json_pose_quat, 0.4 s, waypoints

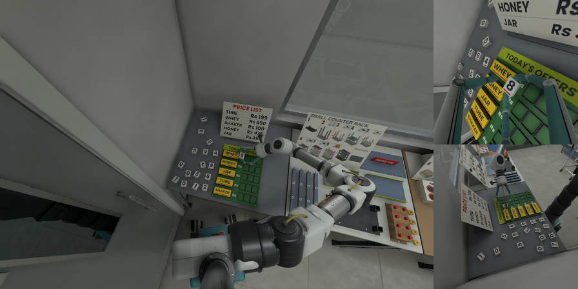R 505 -219 70, 24 60 -77, -29 -71 -64, 44, tips 0 -28 200, 25 14 200, -25 14 199. Base. Camera 42 -18 1154, 45 -5 -89, -12 -99 -1
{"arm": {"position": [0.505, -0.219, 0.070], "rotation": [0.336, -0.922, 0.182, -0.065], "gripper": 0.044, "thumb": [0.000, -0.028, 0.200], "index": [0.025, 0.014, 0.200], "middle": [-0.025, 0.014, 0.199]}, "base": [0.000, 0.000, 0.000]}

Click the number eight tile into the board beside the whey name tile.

{"arm": {"position": [0.497, -0.258, 0.055], "rotation": [0.338, -0.924, 0.169, -0.059], "gripper": 0.029, "thumb": [0.000, -0.028, 0.199], "index": [0.020, 0.013, 0.199], "middle": [-0.020, 0.013, 0.198]}}
